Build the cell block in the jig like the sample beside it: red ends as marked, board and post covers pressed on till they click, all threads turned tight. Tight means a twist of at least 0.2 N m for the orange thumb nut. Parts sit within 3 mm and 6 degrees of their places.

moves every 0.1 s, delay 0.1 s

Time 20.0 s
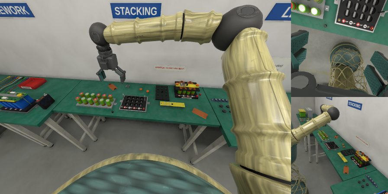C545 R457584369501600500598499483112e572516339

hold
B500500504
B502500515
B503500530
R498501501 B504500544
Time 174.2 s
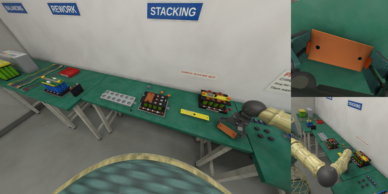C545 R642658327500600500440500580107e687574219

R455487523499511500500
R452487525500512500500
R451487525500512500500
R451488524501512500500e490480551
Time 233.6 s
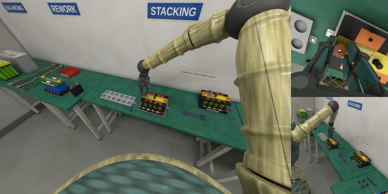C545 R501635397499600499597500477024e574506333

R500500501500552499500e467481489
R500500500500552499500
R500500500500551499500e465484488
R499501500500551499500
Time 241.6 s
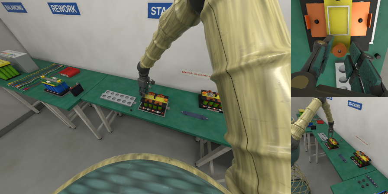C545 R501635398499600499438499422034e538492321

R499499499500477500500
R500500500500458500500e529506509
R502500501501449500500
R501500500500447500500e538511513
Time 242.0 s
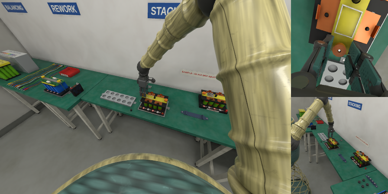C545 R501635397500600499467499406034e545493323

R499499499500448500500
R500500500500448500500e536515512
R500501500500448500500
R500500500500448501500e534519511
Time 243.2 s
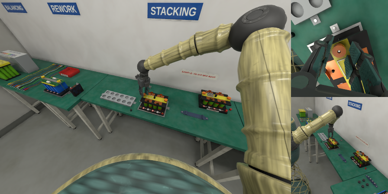C545 R501635397500600499582501557034e585516336

R500500500500447500500
R500500500500448500500e516521505
R499500500500448500500
R500500500500447500500e513519504
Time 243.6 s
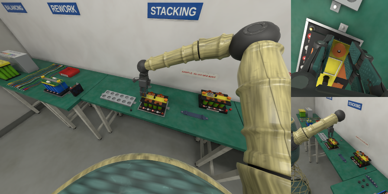C545 R501634397500600500516501599034e592525339

R500500499500447500500
R500501499500448501500e511518504
R500500500500448500500e511518503
R500500500500448500500
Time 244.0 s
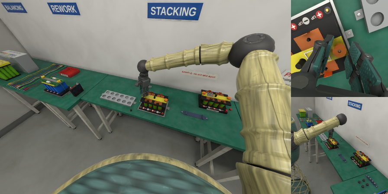C545 R501635397500600499440500580034e597533340

R499500500500448500500e507516503
R499500500500448500500
R500500500500448500500e507514502
R500500500500449500500
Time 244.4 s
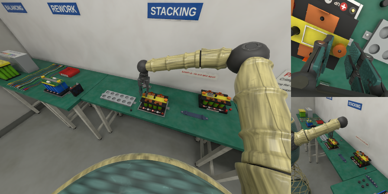C545 R501635397500600500401500514034e600540341

R500500499500450500500e507513501
R499500500500451501483
R500501500500467500500
R500499500500487500500
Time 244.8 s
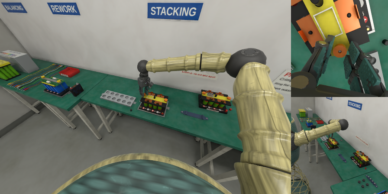C545 R501635397500600500414499449031e603546342

R500499500
hold
hold
R500499500500522500500e501498499
R500499500500544500500
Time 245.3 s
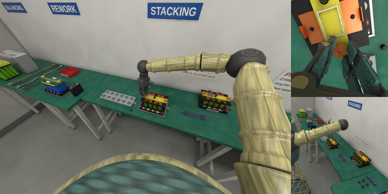C545 R501635397500600500420499440023e603546342

R500499500500551500500e494488499
R500499500500551499500e495487498
R500499500500551499500e494487498
R500499500500551500500
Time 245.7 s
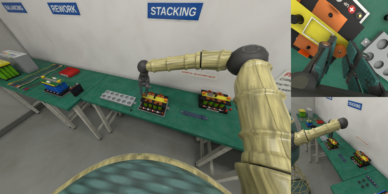C545 R501635397499600499400499507023e601542342

R500499500500551500500e493485498
R500499500500551499500e492486498
R500499500500551499500
R500499500500551499500e490483497
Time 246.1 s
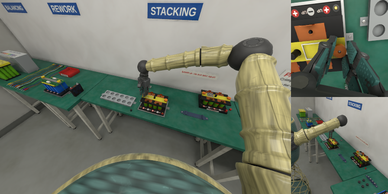C545 R501635397499600500434500575023e598536341

R500499500500552499500
R500499500500554500500e489482496
R500499500500554500500
R500499500500554500500e486481496
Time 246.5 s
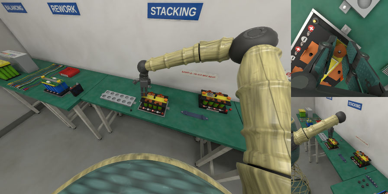C545 R501635397499600500497500600023e594528339

R500499500500553499500
R499499500499553499500e482480495
R499499500499554500500
R500499500500554500500e480479493
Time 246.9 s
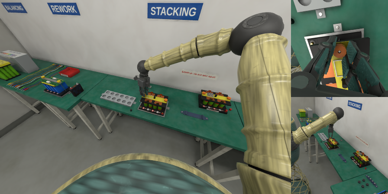C545 R501635397500600499578501563022e587519337

R500500500500554499500
R499500500500554499500e476478492
R499500500500554499500
R499500500500553499500e471478490
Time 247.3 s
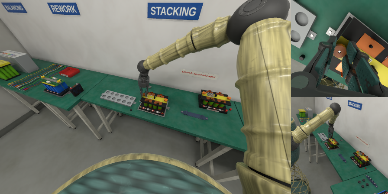C545 R501635397499600499599501485022e578510334

R499500500500553499500
R499500500500554499500e468480489
R499500499500554499500
R499500499500553499500e464483488
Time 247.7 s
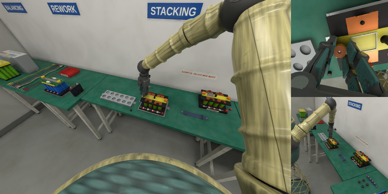C545 R501635398499600500556500417022e565501330

R499500499500553499500
R499500499500554499500e462487488
R499500499499554499500
R499500499499553500500
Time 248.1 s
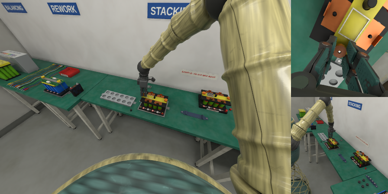C545 R501635397499600500478500402022e549494325

R499500499500541500511
R499500499500520499500
hold
hold
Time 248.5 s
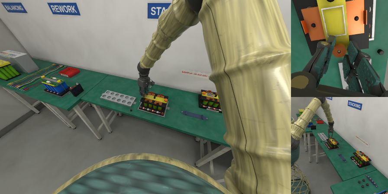C545 R501635397499600500428499431033e537492321

R501500500500488500500e512502504
R500500500500467500500
R500500500500453500500e535508512
R500500501500449500500
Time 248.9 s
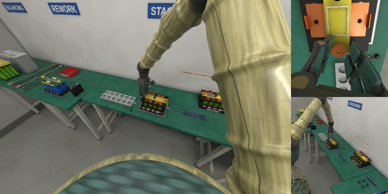C545 R501635397500600500445499416033e541493322

R500500500500449500500e537512512
R500499500500449500500
R501499500500449501500
R500500500500449501500e535517512
